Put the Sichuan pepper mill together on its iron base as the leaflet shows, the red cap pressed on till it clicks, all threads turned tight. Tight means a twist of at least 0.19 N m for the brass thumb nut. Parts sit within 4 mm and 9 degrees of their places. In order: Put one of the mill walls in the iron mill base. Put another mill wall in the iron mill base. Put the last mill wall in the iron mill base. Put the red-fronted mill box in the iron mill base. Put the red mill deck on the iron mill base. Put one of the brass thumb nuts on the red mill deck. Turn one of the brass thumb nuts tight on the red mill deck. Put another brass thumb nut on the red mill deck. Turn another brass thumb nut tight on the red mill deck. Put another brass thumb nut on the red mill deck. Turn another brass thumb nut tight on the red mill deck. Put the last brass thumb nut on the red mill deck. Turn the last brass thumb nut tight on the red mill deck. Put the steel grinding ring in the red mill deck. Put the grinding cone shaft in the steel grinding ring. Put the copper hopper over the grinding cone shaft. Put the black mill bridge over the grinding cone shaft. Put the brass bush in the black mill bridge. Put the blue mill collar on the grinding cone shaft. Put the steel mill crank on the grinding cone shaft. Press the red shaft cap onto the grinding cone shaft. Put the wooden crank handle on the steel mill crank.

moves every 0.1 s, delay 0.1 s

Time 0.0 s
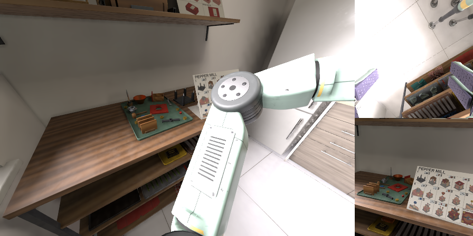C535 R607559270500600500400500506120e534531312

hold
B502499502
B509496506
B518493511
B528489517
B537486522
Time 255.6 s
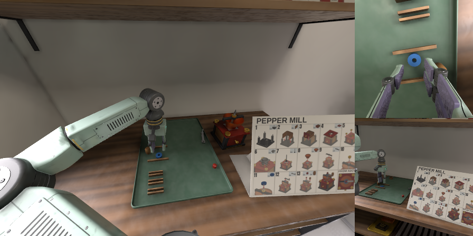C535 R478609347500600500400500503038e420562279

hold
R500501501
R500507500
R500514500
R499518500
R499519500
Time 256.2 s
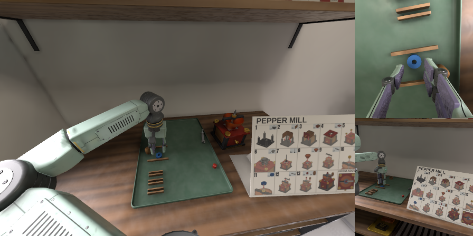C535 R478613348500600500400500503038e420564280

R500516500
R500511500
R500505500
hold
hold
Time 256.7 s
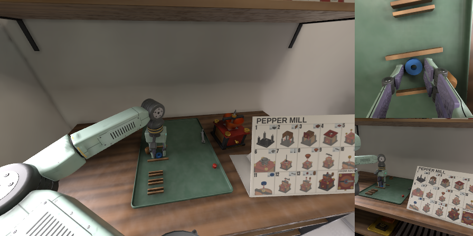C535 R478619348500600500400500503038e419567280

R500500500500500500484
hold
hold
hold
hold
hold
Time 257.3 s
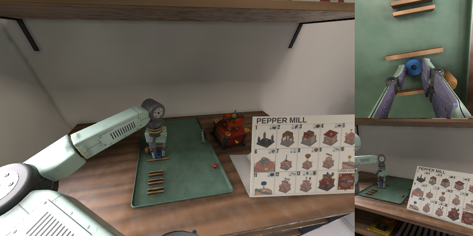C535 R478619348500600500400500503029e419567280

hold
hold
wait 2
R500490500
R502480500
R511473504500498500500
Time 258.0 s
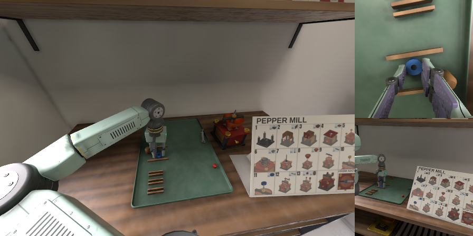C535 R478618347500600500400500503029e419567279

R523472509500495500500
R537472515500493500500
R548472519500492500500
R552473520500492500500
R554473521500491500500
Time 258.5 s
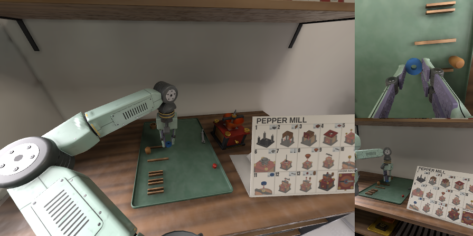C535 R492603353500600500400500493029e428557292

R554473521501491500500
R554473521501491499500e544477531
R553474520501492499500
R554473521501492499500
R554472522501491500500e552494530
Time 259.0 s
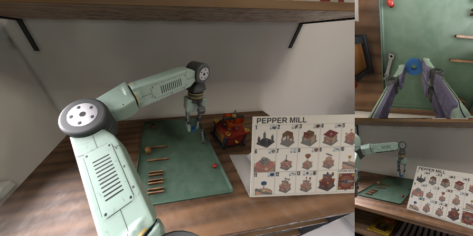C535 R522588365500600499403500477029e452544311

R553473521501491500500e555499529
R552475520501492500500
R552475521501492500500
R552478521501492500500
R549483520501492500500
